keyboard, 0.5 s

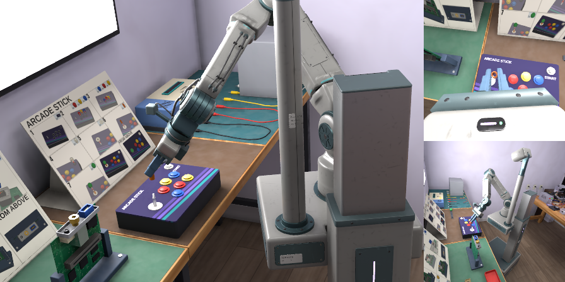R -221 712 1354, -62 78 12, 18 -1 98, 13. Base. Camera 867, -4 43 90, 100 9 0

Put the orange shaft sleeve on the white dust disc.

> f22 s13 q1 x4
